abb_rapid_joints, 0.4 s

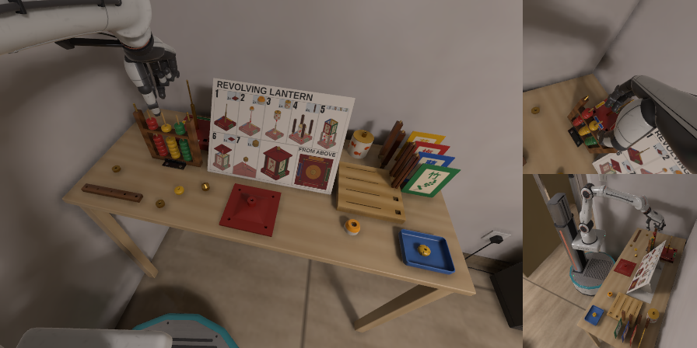R joints 6 10 90 3 52 -42, 696 2 245, 0 -1 -100, 97 25 0, 61, tips 21 26 177, 34 107 178, 9 108 178, -14 57 93, -30 56 84. Torso joints 373. Camera 107 -293 622, 66 -1 -75, 2 -100 3
MoveAbsJ [5.6,10.3,90.4,2.6,52.4,-42.0], vmax, fine, tool0;
g_MoveTo 60.7;
Set_thumb [21.0,25.6,176.5];
Set_index [33.7,107.4,178.0];
Set_middle [8.9,107.7,177.8];
Set_ring [-14.0,57.3,93.4];
Set_little [-30.2,55.6,83.9];
Set_torso [372.9];

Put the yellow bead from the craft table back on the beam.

MoveAbsJ [8.4,1.9,99.0,5.3,53.6,-47.9], vmax, fine, tool0;
Set_thumb [21.1,25.7,176.5];
Set_index [33.7,107.5,178.0];
Set_middle [8.8,108.2,177.7];
Set_ring [-14.1,57.1,93.5];
Set_little [-29.7,55.7,84.0];
